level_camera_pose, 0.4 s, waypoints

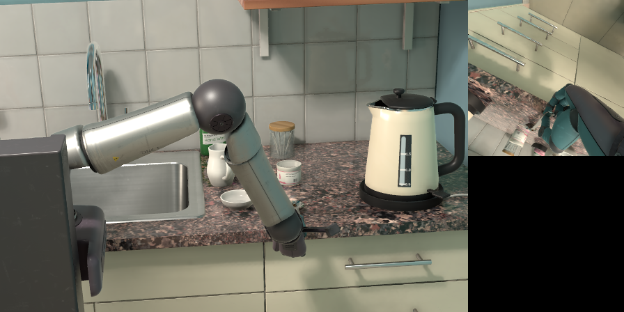R 137 725 1639, 19 -7 98, 0 100 7, 0, tips 18 37 106, 19 51 107, 6 43 71, -10 40 63, -21 40 57. Camera 920, -1 31 95, 100 3 0
R534681660519493598500600507000t500500500i500500500m500500500r500500500l500500500

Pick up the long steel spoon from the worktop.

R534672660519493598500600507000t501511495i502490493m500500495r500500495l500501497
